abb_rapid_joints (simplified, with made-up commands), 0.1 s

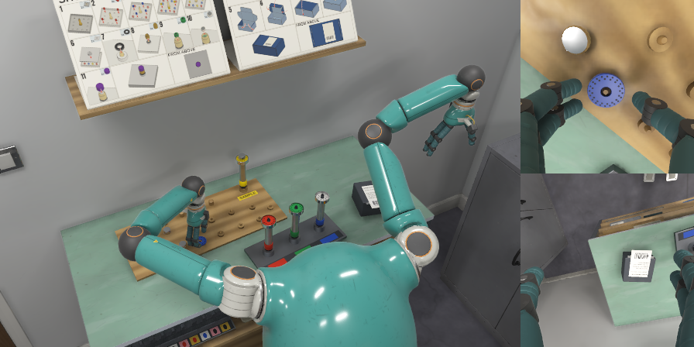R joints 134 23 78 88 61 115 -5, 341 -490 405, 0 0 -100, 0 100 0, 126, tips 0 -75 146, 12 74 147, -12 74 147. L joints 85 70 -71 97 -91 81 12, 507 282 44, 0 0 -100, 83 -55 0, 50, tips 0 34 146, 12 -33 146, -12 -33 146. Torso joints 450. Base. Camera -671 374 1376, 72 -19 -67, -26 -96 -1
T_ROB_R: MoveAbsJ [133.6,22.9,78.4,88.3,60.8,114.8,-4.5], v10, fine, tool0;
T_ROB_R: g_MoveTo 126.1;
T_ROB_R: Set_thumb [0.0,-74.9,145.6];
T_ROB_R: Set_index [11.5,73.6,146.7];
T_ROB_R: Set_middle [-11.5,73.6,146.7];
T_ROB_L: MoveAbsJ [84.7,70.3,-71.3,96.9,-90.6,81.4,12.0], v10, fine, tool0;
T_ROB_L: g_MoveTo 50.4;
T_ROB_L: Set_thumb [0.0,34.3,145.7];
T_ROB_L: Set_index [11.5,-33.2,146.4];
T_ROB_L: Set_middle [-11.5,-33.2,146.4];
Set_torso [449.9];
Set_base [0.0,0.0,0.0];

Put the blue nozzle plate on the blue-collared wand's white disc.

T_ROB_L: MoveAbsJ [83.3,69.6,-71.7,96.5,-91.8,79.9,12.0], v150, fine, tool0;
T_ROB_L: g_MoveTo 50.9;
T_ROB_L: Set_thumb [0.0,34.6,145.7];
T_ROB_L: Set_index [11.5,-33.6,146.4];
T_ROB_L: Set_middle [-11.5,-33.6,146.5];
